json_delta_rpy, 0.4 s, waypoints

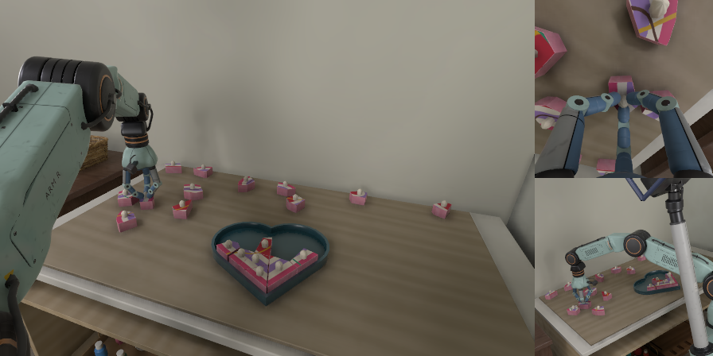R 570 314 47, 0 0 -100, 4 100 0, 10, tips 0 -14 144, 11 6 143, -12 6 143. Base. Camera -73 -270 452, 87 28 -40, 32 -95 2

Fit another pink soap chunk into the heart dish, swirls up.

{"arm": {"position": {"x": 0.0, "y": 0.0, "z": 4.0}, "rotation": {"roll": 0.0, "pitch": 0.1, "yaw": -0.5}, "grip": 0.00, "thumb": {"thumb_x": 0.0, "thumb_y": 16.8, "thumb_z": -9.1}, "index": {"index_x": -21.5, "index_y": -12.0, "index_z": -15.0}, "middle": {"middle_x": 21.4, "middle_y": -12.1, "middle_z": -15.1}}, "base": {"forward": -0.4, "left": 0.4, "turn_left": 0.0}}
